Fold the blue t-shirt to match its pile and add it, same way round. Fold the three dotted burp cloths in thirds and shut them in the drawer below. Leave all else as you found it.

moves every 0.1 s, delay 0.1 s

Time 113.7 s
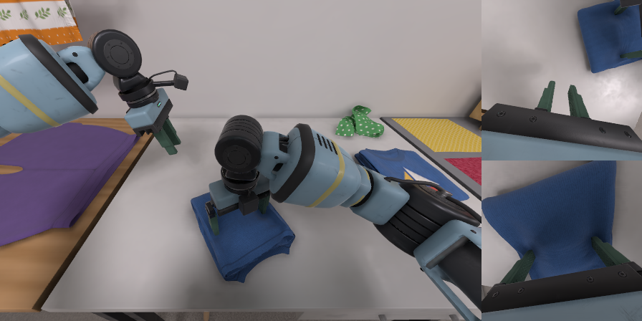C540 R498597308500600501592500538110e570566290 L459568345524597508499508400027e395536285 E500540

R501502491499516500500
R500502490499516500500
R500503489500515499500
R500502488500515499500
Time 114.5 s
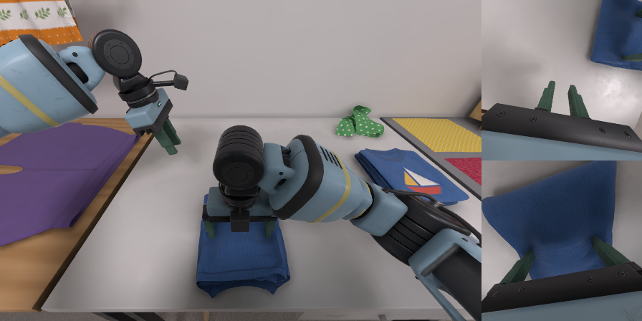C540 R498597300500600500600500497110e569570289 L459568345524597508499508400027e395536285 E500540

hold
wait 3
R500502497
R500502494
R500502491
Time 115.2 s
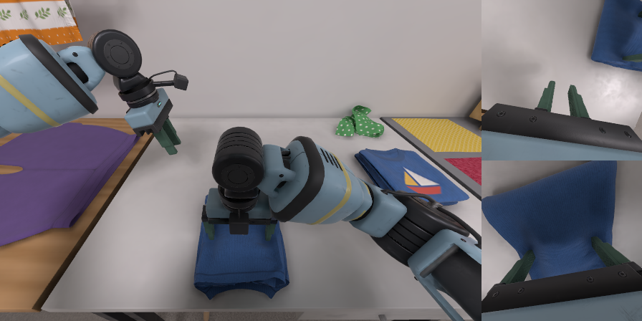C540 R498597299500600500600500497110e569571289 L459568345524597508499508400027e395536285 E500540

R500502487
R500502485
R501502484
R501502483
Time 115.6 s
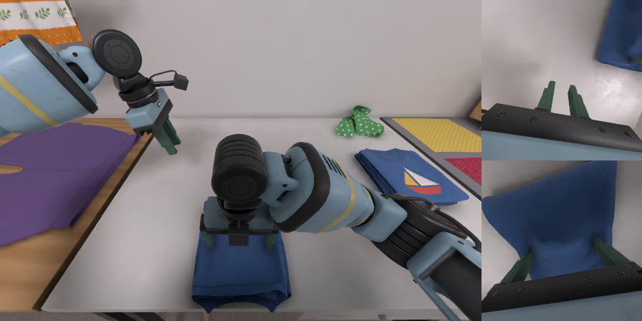C540 R498597293500600500600500497110e569572288 L459568345524597508499508400027e395536285 E500540

R500502484
R500502486
R500502489
R500502491
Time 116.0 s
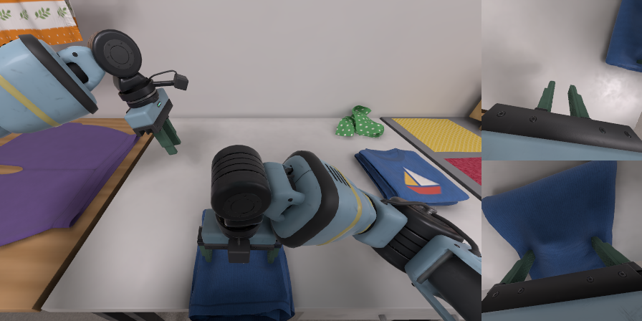C540 R498597288500600500600500496110e569574288 L459568345524597508499508400027e395536285 E500540

R500502494
R500502497
hold
hold
Re503496501
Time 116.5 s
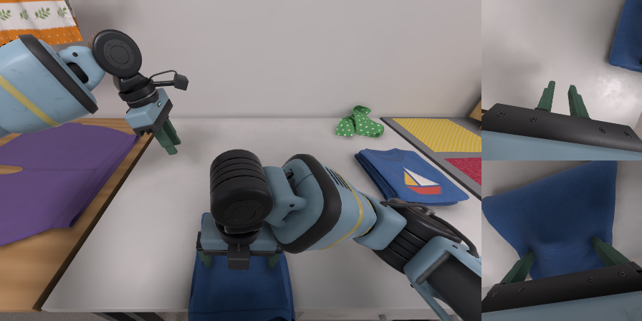C540 R498597286500600500600500496110e568574288 L459568345524597508499508400027e395536285 E500540

hold
hold
R501497499e502495502 L502501500502500500539
R501490499e502487505 L505501500503500500500
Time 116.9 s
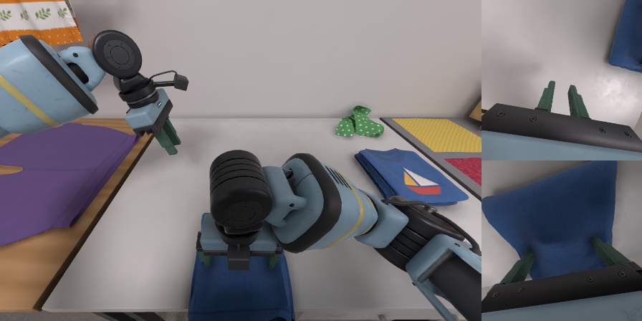C540 R498597286500600500600500496110e569572288 L459569345524597508499508400027e395536285 E500540

R500481501e503474508 L509501499505500500500
R500474502500499500500e504464509 L513501499507500500500
R501476504502494500500e506463508 L512501499508500500500
R502482506503488501500e509468505 L510502498507500500500
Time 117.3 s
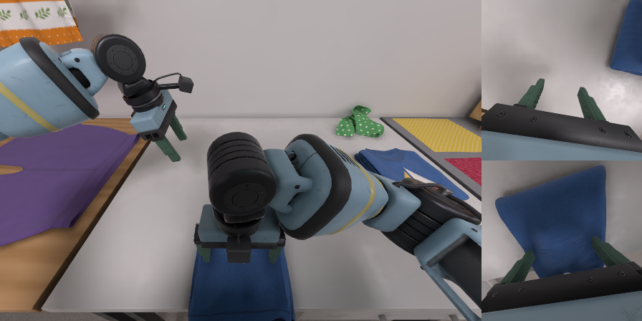C540 R498588287500600501600500498110e571558292 L463569344524596517499517402066e394536285 E500540

R505486508504484501500e512471502 L508502498507500500500
R508488510505483500500e514473500 L507501498507500499500
R509490512505483500500e516475499 L506501498506500499500
R510491513505483501500e519476497 L505501499506500500500
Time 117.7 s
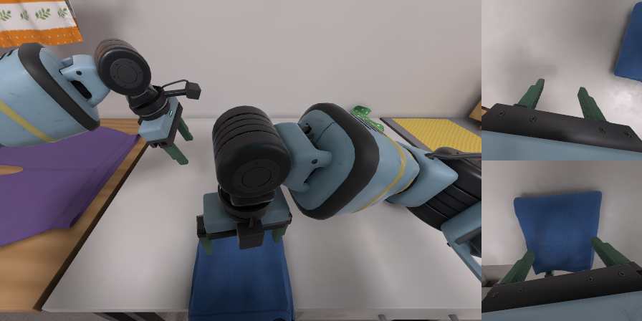C540 R501582291499600507597499522110e577547292 L467570343525593527500528404066e393537284 E500540

R512492514505483501500e520480496 L505501499506500500500
R513493514505483500500e519482495 L505501498507500500500
R512495515505483500500e520487494 L504501498507500500500
R511495515505483501500e518495494 L503500499507500500500
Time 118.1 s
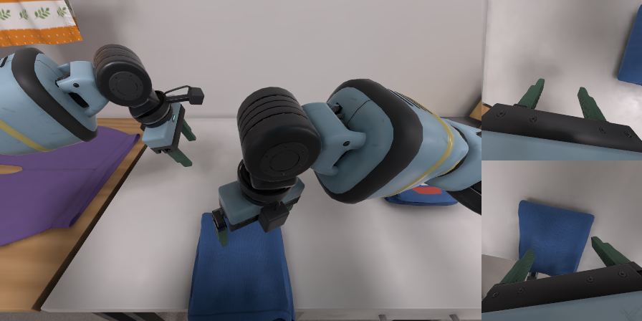C540 R506578297496599514588497547110e586538290 L469570343525590536500537407066e391537282 E500540

R510497515505483500500 L504501498506500500500
R509498514506483500500 L505501498506501500500
R508498514508484499500 L505500498507500500500
R507498514510486497500 L504501497507500500500
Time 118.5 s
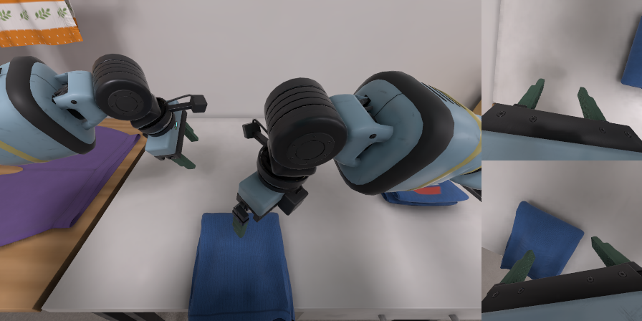C540 R510577303491597521573492568110e592539288 L471570342525586545499546411066e390538282 E500540

R506498515511488495500 L504501496507500500500
R505499515512489495500 L505502496507500500500
R505499515513489495500 L505502496507500500500
R506498515514489495500 L505501496507500500500
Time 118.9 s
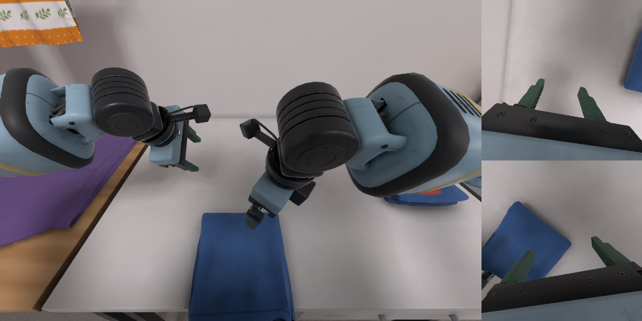C540 R513577310492593536558475578110e594538287 L473571340525580554499556417066e388540281 E500540

R505498515513489495500 L505501496507500500500
R504498514513489495500 L505501495507500500500e499498499
R504498514513489495500 L505501495507500500500e498500499
R504498515513489496500 L505500495507500500500e500501500
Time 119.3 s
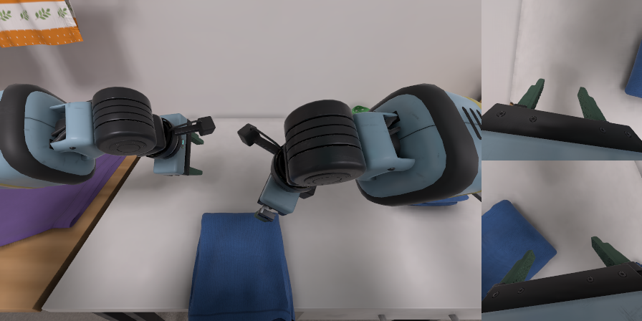C540 R515576316492585553541455579110e598537285 L475571338525574563500565424066e388540281 E500540

R504498515513488495500e510506496 L504501494507500500500e499504499
R503498515513488495500e510506495 L504501494507500500500
R502498514513489495500 L504502494507500501500
R502498514513489495500 L505501494507500500500
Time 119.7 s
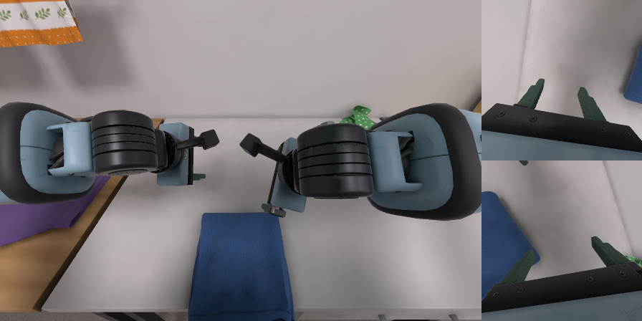C540 R517575322488575565525439575110e601539284 L477572336525567569500572430066e387541281 E500540

R501498514513489496500 L505501493507500500500
R500498513512490496500 L504501493507500500500
R501498511510491496500 L504501494506500500500
R500498509508493497500 L503501496504500500500
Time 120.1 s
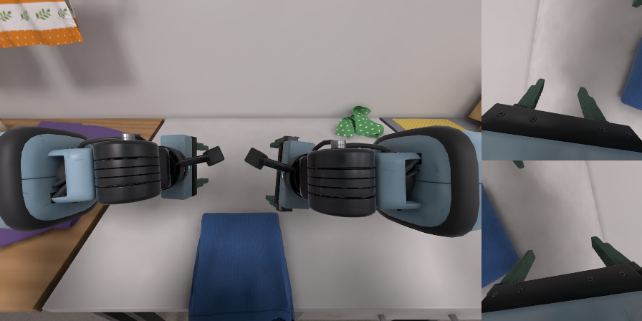C540 R517574329480561576507423564110e606541281 L479572333525558577500580440066e388544281 E500540

R500499506506495498500 L502500497503501500500
R500500504504497499500 L501500498
L500500499501500500500
hold
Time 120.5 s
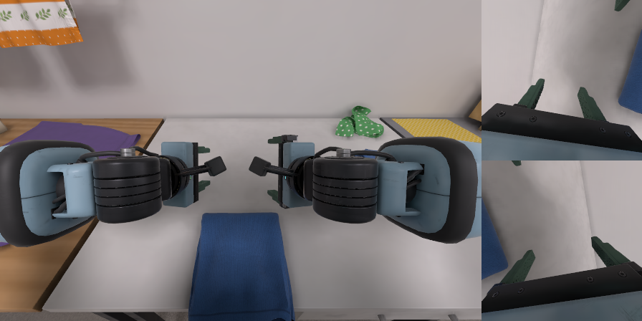C540 R517574331477556580501418558110e607542280 L479572332526555579500582443066e388545281 E500540

hold
hold
B497500500
B489500500
B478500500
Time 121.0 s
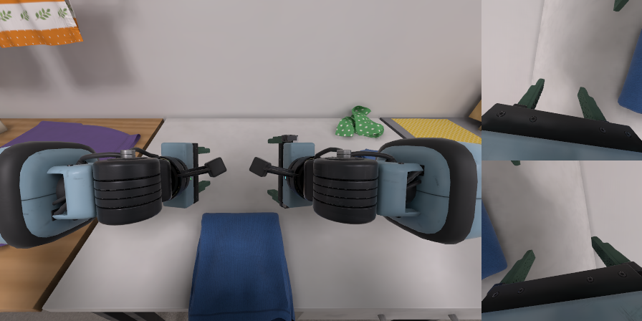C540 R517574331477556579501418558110e607541278 L479572331525555579500582443066e388545280 E500540

B467500500
B456499500
B448499500
R500499498 B442499500
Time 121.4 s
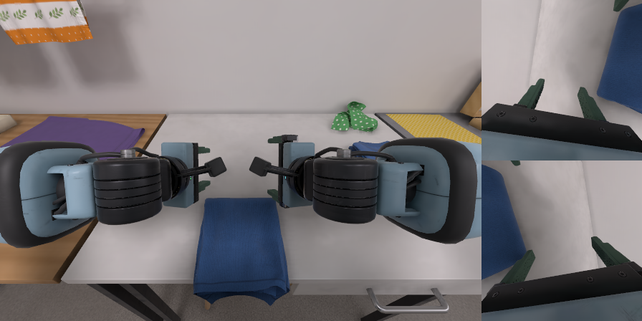C540 R517574331477556579501418558110e607542276 L480572332525555579500582443066e388545278 E500540

L500500499 B438499501
B436499501
B436500500
B439500500
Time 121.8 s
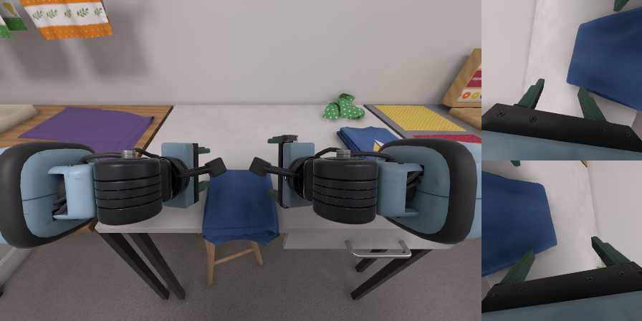C540 R517574331477556580501418558110e607542280 L480572332525555579500582443066e388545281 E500540

B443499500
B449499500
B457500500
B467500500
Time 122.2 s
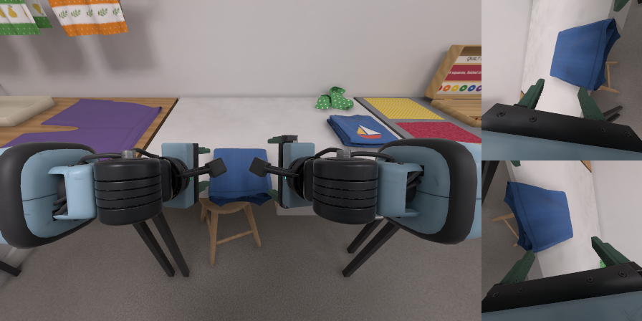C540 R517574331477556580501418557110e607542280 L480572332525555580500582443066e388545282 E500540

B477500500
B489500500
hold
hold
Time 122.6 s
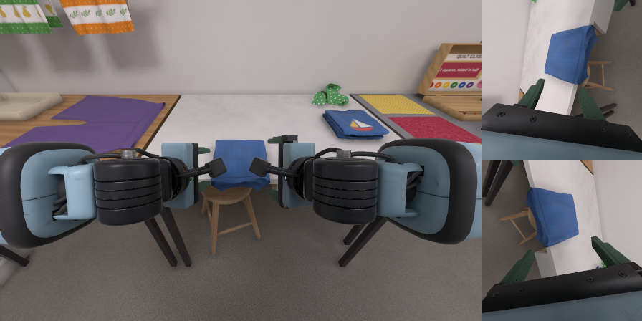C540 R517574331477556580501418557110e607542281 L479572332525555580500582443066e388545282 E500540

R500506502502500500491 L500506501502500500507 B500500500
R500512500505500500500 L500512500505500500500
R500522500509500500491 L500522500509500500500
R499530502513500500500 L500530502513500500500
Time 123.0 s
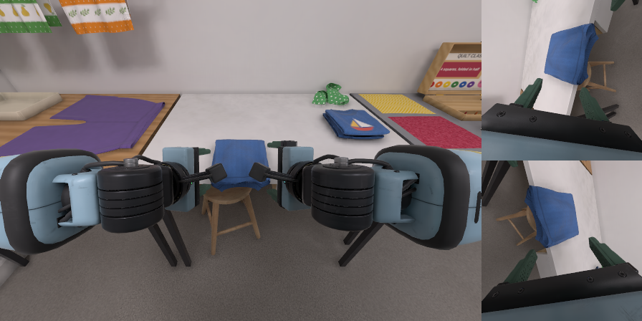C540 R517578332477551583501415553094e607547280 L479576332525551582500585448073e388550281 E500540

R498533503516500500491 L501534503515500500500
R498532503517500500500e494533498 L501533502517500500500e504533496
R499529503518500500491e494530497 L501529502518500500500
R499524503518500499500 L502524503518500500500
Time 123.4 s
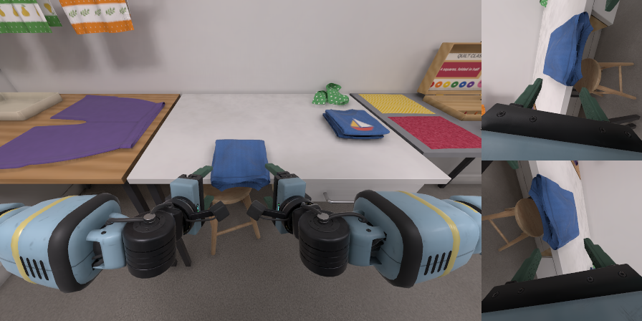C540 R516590332477534591501406535083e606558279 L480589333525533591500594466073e389561279 E500540

R499519504517500499500 L502519505516500500500
R499514505515500500500 L502514505515500500500
R499509504511500500500 L502508504511500500500
R499504502507500500500 L501504503507500500500
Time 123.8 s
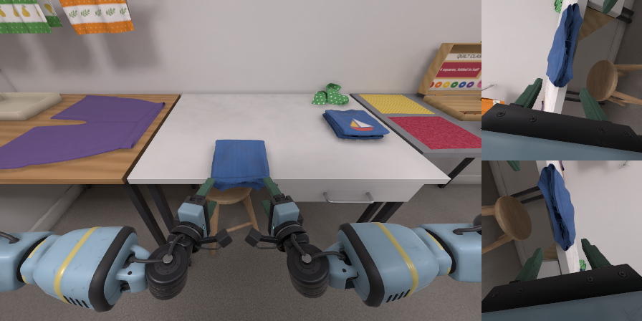C540 R516600334477508597500400508074e602571278 L481599335525508597500600492073e393574277 E500540

R500501501 L500502502
hold
hold
R500500507 L501499507
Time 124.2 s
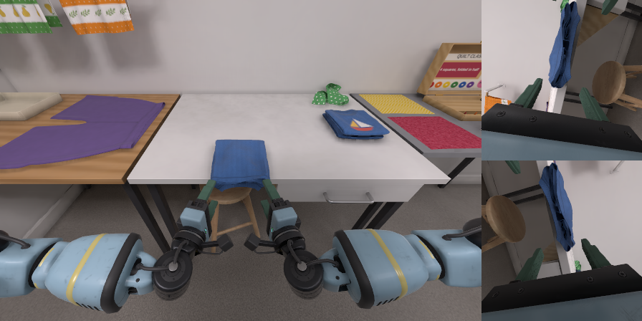C540 R516600335477504597500400504074e602572277 L481600336525504597500600496073e393575277 E500540

R500500514e498495504 L501499514
R500500517e497494505 L501500517e503494506
R500500516 L501500516
R499499516 L501499516
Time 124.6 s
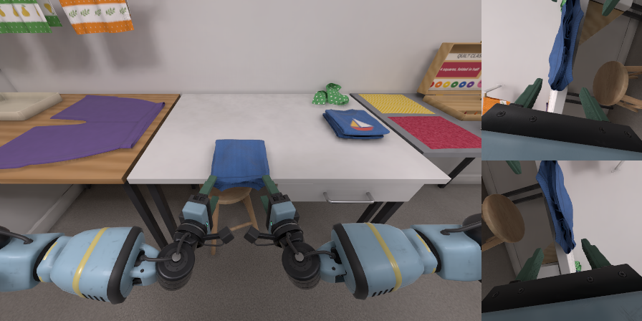C540 R516600340477504597500400504074e601570279 L481599341525503597500600496073e395573279 E500540

R499500515 L501499514
R500500509 L501500509
L500500503
hold
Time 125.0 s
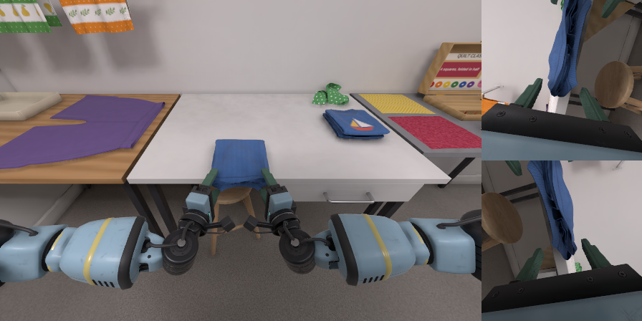C540 R516600345477504597500400504074e600570279 L482599346525504597500600496073e396573279 E500540

hold
R499498499501499500491 L500499500500500501491
R499496499 L500497499
R500495499 L500496499501500500491
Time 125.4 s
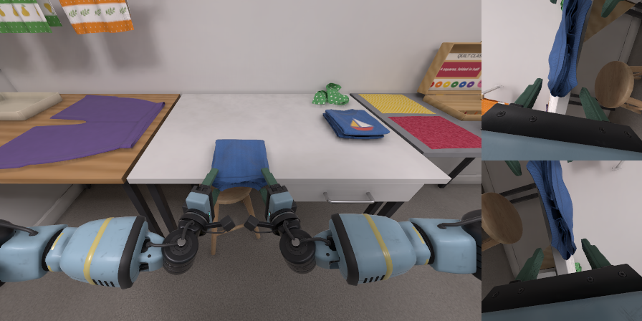C540 R516599345476503597500400503067e600570279 L482598346525504597499600496064e395572280 E500540

R500495499500500501491 L500496499501500500491
L500497500500500500491
R500499500500500500491 L500498500500500500491
R500500500 L500500500500500500491
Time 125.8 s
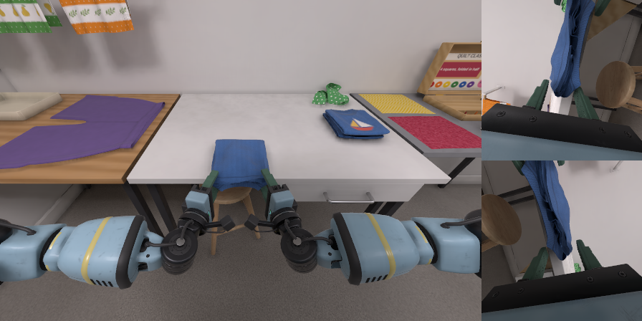C540 R516598345476503597501400503056e601569279 L482597346525503597500600497050e395572280 E500540

R500500500500500500491 L500501500500500500491
L500501500500500500491
R500500500500500500491 L500500500500500500491
L500500500500500500491
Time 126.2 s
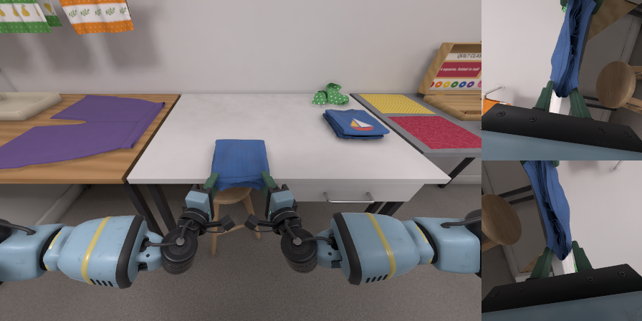C540 R516598345476503597501400503031e601569279 L482597346525503597500600497028e395572280 E500540

R500500500500500500491 L500500500500500500491
L500500500500500500491
R500500500500500500491 L500500500500500500492
L500500500500500500494
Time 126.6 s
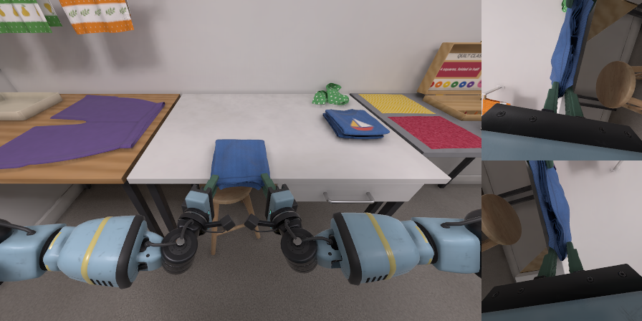C540 R516598345476503597501400503013e601569279 L482597346525503597500600497011e395572280 E500540

R500500500500500500495
L500500500500500500497
R500500500500500500497
hold
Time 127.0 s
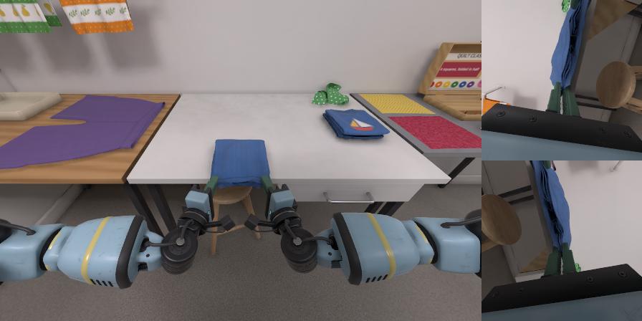C540 R516598345476503597501400503006e601569279 L482597346525503597500600497006e395572280 E500540

hold
L500500500500500500497
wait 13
R500498500499500500500 L500498500499500500500
R499496500497500500500 L500496500497500500500
R500491500494500499500e502487503 L500491500494500500500
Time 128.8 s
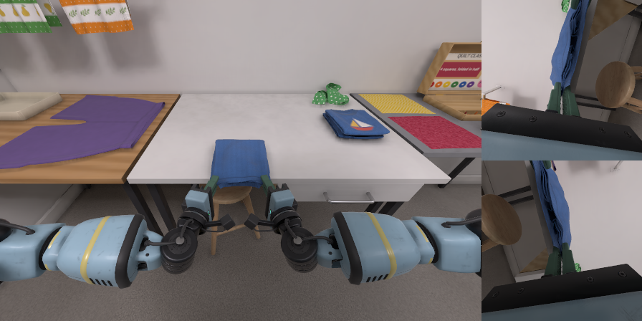C540 R516597345476504597501400504005e601569279 L482596346525504597500600496006e395572280 E500540

R500487500492500499500e503481504 L500486500491500500500
R500482501489501500500 L499482501489500500500
R500479501487501500500 L499479502488500500500e495473505
R500477501487500500500 L500477502487500500500e497470506
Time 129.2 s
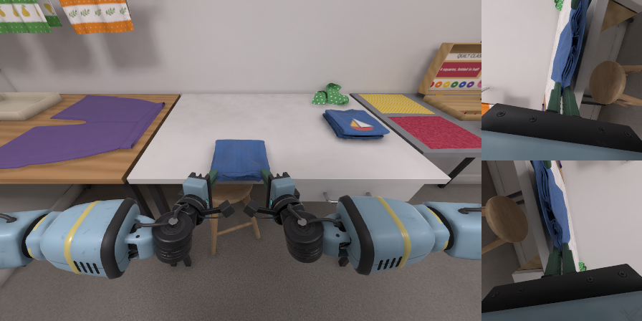C540 R515591345477518596500402518005e602562281 L481590346525518595500598481006e393566281 E500540

R500477502487500500500 L500477502487500500500e498471505
R500476502487500500500 L500476502487500500500
R500475502487500500500 L500475503487500500500
R500477503488500500500 L500478503488500500500
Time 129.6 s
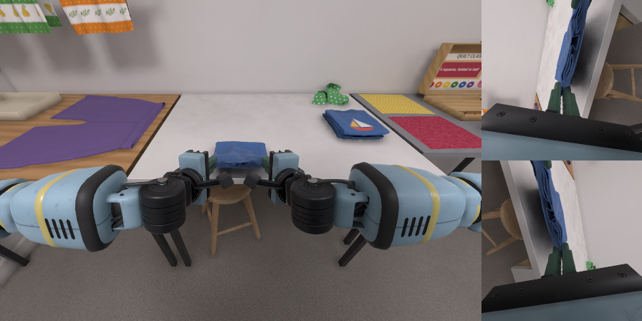C540 R516579346477538590500408539005e604547282 L482578347525538589499592461006e392550283 E500540

R500481503490500500500 L500481503490500500500
R500487502493500500500 L500486502493500500500
R500491501495500500500 L500492501495500500500
L500497500
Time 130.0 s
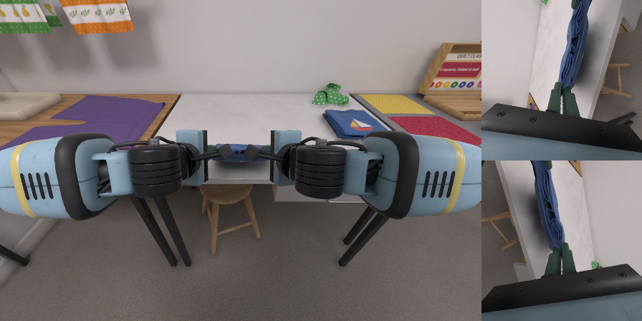C540 R516573347477547585500413549005e604541282 L482572348525547584499587451006e392545284 E500540

hold
L500500500
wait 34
R500499500
R500498501499500500500 L500498501499500500500
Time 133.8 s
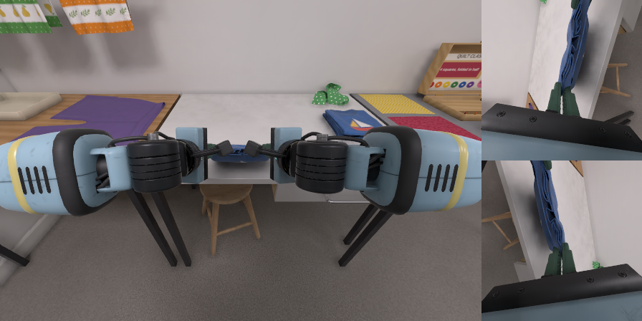C540 R515573347477548584500413550005e603540282 L482572348525548584499587450006e392544284 E500540

R500495503498500500500 L500495503498500500500
R500491505496500500500e499488500 L500491505496500500500
R500487506494500500500 L500487506494500500500
R501482507492500500500 L500482507492499500500
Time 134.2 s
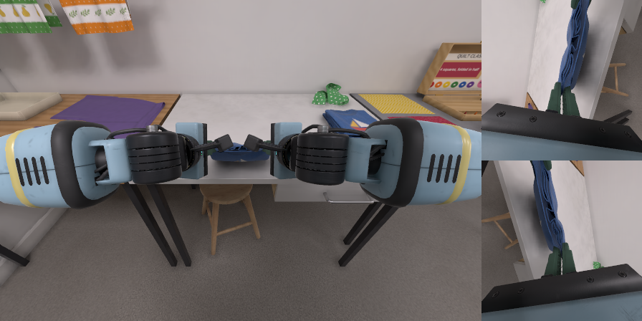C540 R516570349477552582500415553005e603536282 L482569350525552582499584446006e393540284 E500540

R501478508490500500500 L500479508490499500500
R500476507489500501500 L500476507489500500500e508477502
R500475505489500501500 L499475505489500500500e507477501
R500475502490500500500e496491500 L499475503490500500500e509481501
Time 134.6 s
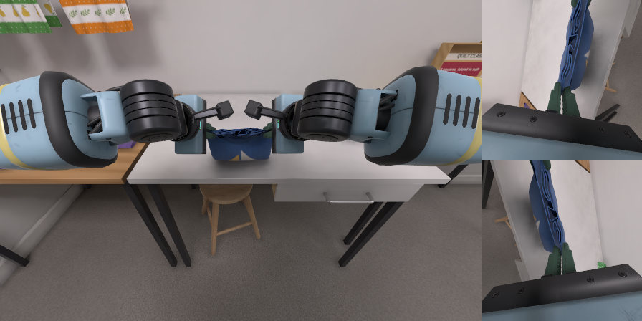C540 R516561352476562575501423564005e601530282 L482560352525562574499577436006e396533285 E500540

R500474500490500500500e491481500 L500474502490500500500e511482502
R500474499489500500500e490477499 L501474499490500500500
R500471497490500500500e490480499 L500472497490499500500
R500472495489500500500 L500472495489499500500
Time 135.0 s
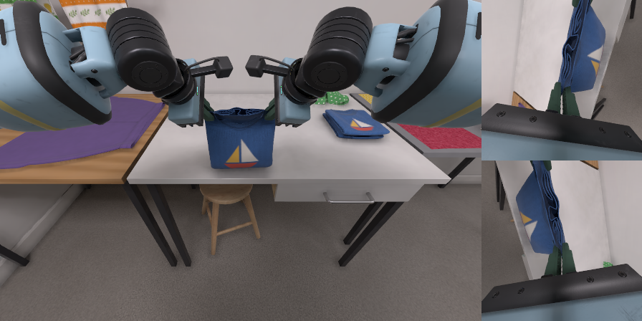C540 R516548352476574562501436577005e596520282 L482547353525574562499565424006e401523286 E500540

R500472494489500500500 L500472494489500500500
R500476492490500500500 L500476492490500500500
R500481489491500500500 L500480490491500500500
R500485484493500500500 L500484484492500500500
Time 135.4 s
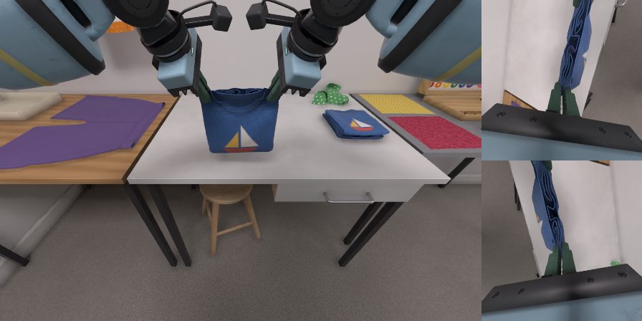C540 R516537349476583550501448586005e592515282 L482536350525583550499552414006e406517286 E500540

R500488478494500500500 L500487478494500500500
R500489471494500500500e504488493 L500490472495500500500
R500491466494500500500e507489492 L500491467494500500500e493490493
R501493465494500500500 L500493464494500500500
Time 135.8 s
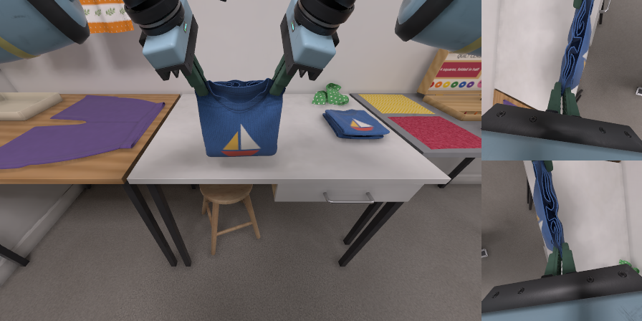C540 R516532340476587543501456590005e593511281 L482531341525587543499545411006e405515284 E500540

R500496465494500500500 L500495465494500500500
R500498467495500500500 L500498467495500500500
R500499468496500499500 L500500469496500500500
R500500469497500500500 L501500469497500500500
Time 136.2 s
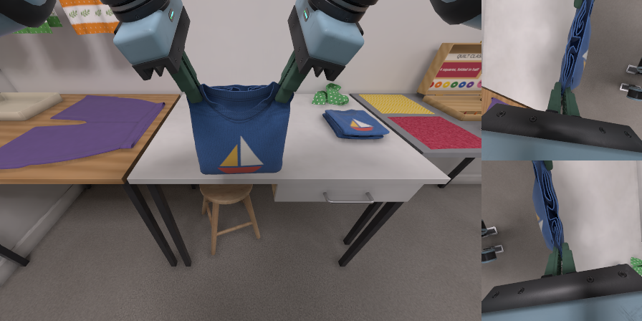C540 R516530323476590536501463593005e597509277 L482529324525590536499537407006e401512281 E500540

R500501470497500500500e507495493 L500500469497500500500e493494494
R500500470497500500500e505493493 L500500470497500500500
R499500471497500500500e505495494 L500500471497500500500
R500500475497500500500 L500500475497500500500
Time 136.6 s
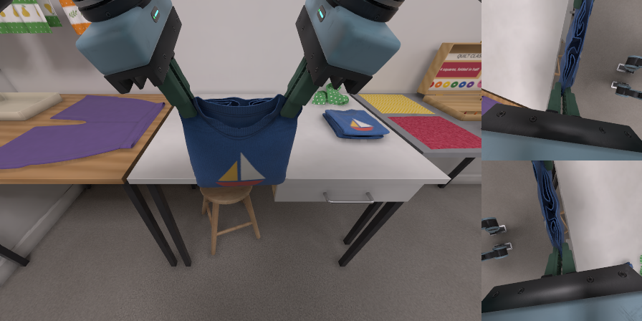C540 R515530309476591533501466594005e600507274 L481529310525591533499534406006e398510279 E500540

R500500480 L500500481
R500500486 L500500487498500500500
R500500492498500500500 L500500492
R500500497 L501500496
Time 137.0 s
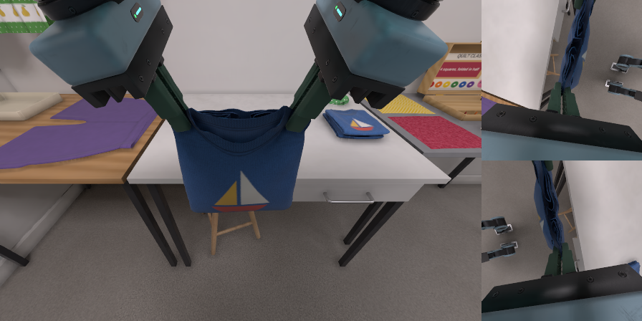C540 R515530302476592531501468595005e601506273 L481529303525592530500531405006e397509278 E500540

hold
L500500500
hold
hold
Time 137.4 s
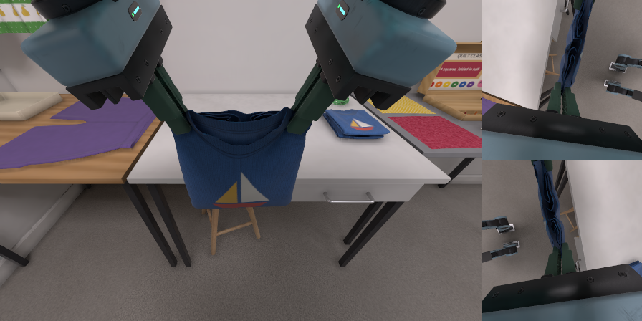C540 R515530301476592530501470595005e601506273 L481529302525592530500531405006e397509278 E500540

hold
hold
B502497500
B504494500
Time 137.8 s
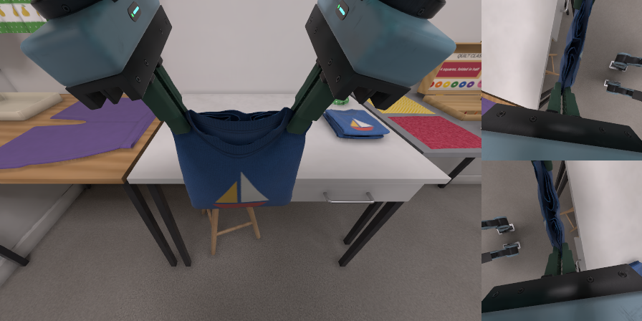C540 R515530301476592530501469595005e601506274 L481529302525592530500531405006e398509278 E500540

B507492500
B509489500
B511486500
B513484500
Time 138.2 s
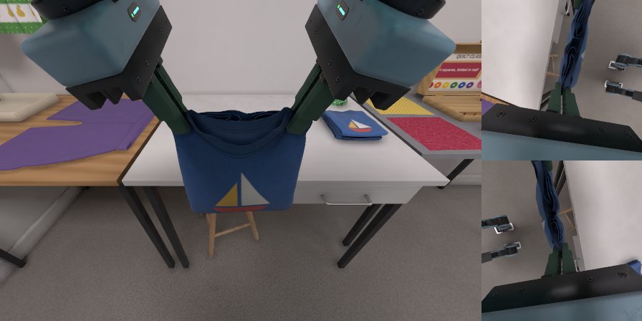C540 R515530301476592530501469595005e602506274 L481529302525592530500531405006e398509279 E500540

B515481500
B517478500
B519476500
B521475500
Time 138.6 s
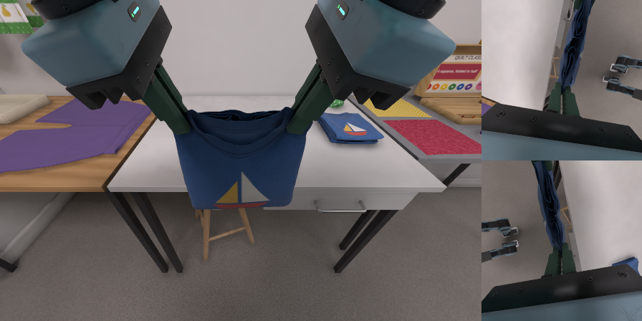C540 R515530301476592530501469595005e602506275 L481529302525592530500531405006e399509279 E500540

B523473500
B524470500
B525468500
B527467500
